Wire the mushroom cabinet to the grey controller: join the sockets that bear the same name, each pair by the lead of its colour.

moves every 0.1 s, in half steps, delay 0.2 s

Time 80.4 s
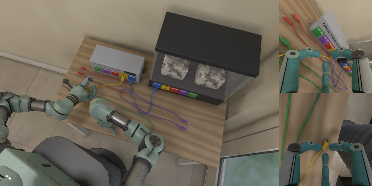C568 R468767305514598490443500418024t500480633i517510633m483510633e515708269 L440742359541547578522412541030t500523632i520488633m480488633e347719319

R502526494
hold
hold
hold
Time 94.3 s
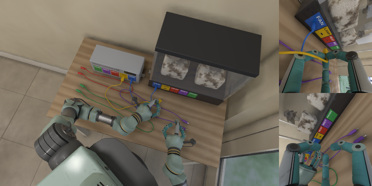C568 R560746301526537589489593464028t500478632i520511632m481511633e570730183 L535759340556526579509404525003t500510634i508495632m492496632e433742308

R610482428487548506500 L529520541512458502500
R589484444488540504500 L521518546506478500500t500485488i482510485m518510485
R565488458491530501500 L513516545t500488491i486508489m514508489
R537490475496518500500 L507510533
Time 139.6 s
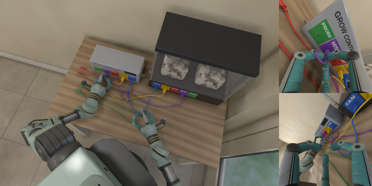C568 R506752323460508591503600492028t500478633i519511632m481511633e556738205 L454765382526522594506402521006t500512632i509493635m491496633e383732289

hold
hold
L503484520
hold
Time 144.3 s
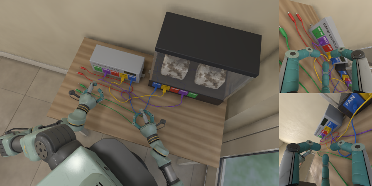C568 R506752323459508591503600492028t500478633i519511632m481511633e556738205 L445745355524534591509406533031t500523633i520488633m480488633e366719275

B490530551
B488536563
B487540571
B485543576
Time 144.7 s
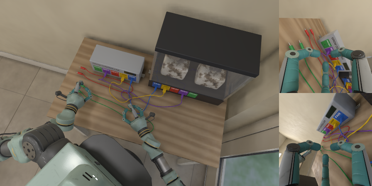C568 R477752334445508583504600493028t500478633i519511632m481511633e547739223 L412745356510534593504406534031t500523633i520488633m480488633e350719266

B484544578
B485543576
B487539570
B489534560
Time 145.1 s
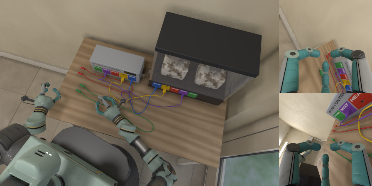C568 R441752342431509572506600494028t500478633i519511632m481511633e529739247 L373745350492534594497406534031t500523633i520488633m480488633e326719248

B491527548
B494519534
B497510519
hold
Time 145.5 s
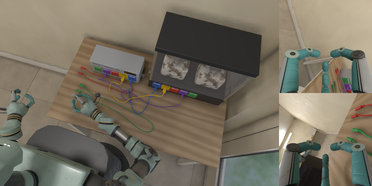C568 R413752342421509561507600495028t500478633i519511632m481511633e514738262 L345745341479534592492406533031t500523633i520488633m480488633e314719233

hold
hold
hold
hold
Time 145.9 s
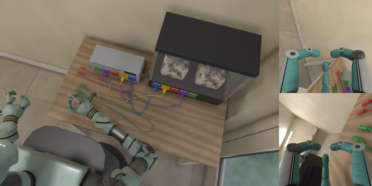C568 R412752342420508560506600495028t500478633i519511632m481511633e513738263 L344745340478534591492406533031t500523633i520488633m480488633e313719232

hold
hold
hold
hold
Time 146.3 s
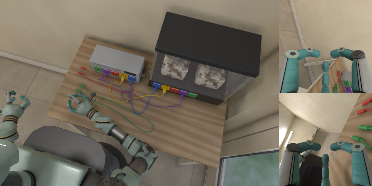C568 R411752342420509560507600495028t500478633i519511632m481511633e513738263 L343745340478534591492406533031t500523633i520488633m480488633e313719232

L515500510493502502500t500497500i497502500m503502500
L531504525484504503500t500497498i495503497m505503497
L555508546471508504500t500498500i498502500m503501500
L578512566457512505500t500497498i494503497m505503497
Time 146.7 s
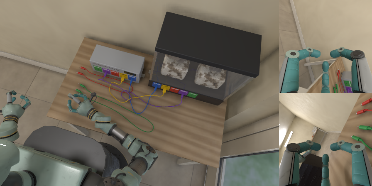C568 R412752342420508560507600495028t500478633i519511632m481511633e513738263 L345745342478537590493407536025t500521632i518490632m482490632e313721235

L596514581448516508500t500492496i489507493m511506494
L607516590441518508500t500500501i501499501m499499501
L614518594439520509500
L618516596439520509500
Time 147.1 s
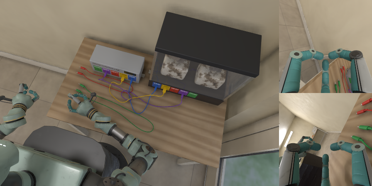C568 R412752342421509560507600495028t500478633i519511632m481511633e513738263 L359749354482558579499419559011t500515630i511494628m489494629e321733260

L617514598440522507500t500502501e668542685
L617514598441524503500e671516671
L617514598441526499500e662490659
L615516597441528497500e648464652
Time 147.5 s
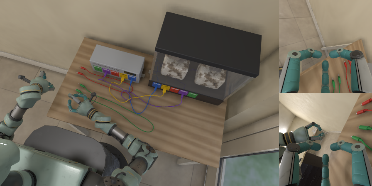C568 R412752342420508560507600495028t500478633i519511632m481511633e513739263 L378754369487581556511445583023t500520633i517490633m483490632e347741290

L613516596444528496500e631440646
L610516595446528495500e614420639
L600516587451526494500e598408627
L591514577455522496500
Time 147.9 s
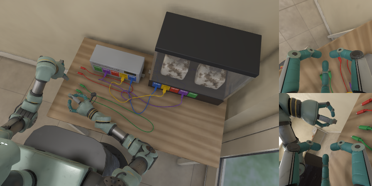C568 R412752342421508560507600495028t500478633i519511632m481511633e513739263 L397758385495596528524474593024t500520633i517490633m483490632e370734314

L575512562461518496500
L558508550471514498500
L536506530482510497500
L518502515
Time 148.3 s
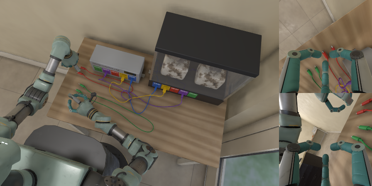C568 R412752342420508560507600495028t500478633i519511632m481511633e513739262 L411760396499600504535496594024t500520633i517490633m483490632e383717331

hold
hold
hold
hold
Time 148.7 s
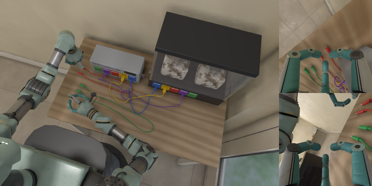C568 R412752342420508560507600495028t500478633i519511632m481511633e513739262 L413761399500600500537500593024t500520633i517490633m483490632e386713334

hold
hold
L498496495
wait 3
L500498496
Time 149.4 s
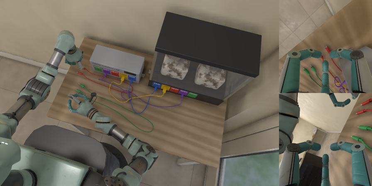C568 R412752342420508560507600495028t500478633i519511632m481511633e513739262 L413761398500600501537499593024t500520633i517490633m483490632e385713334

L505514493500498500500
L509534493500496500500
L512552490499494502500
L512560492
L507554492500496500500
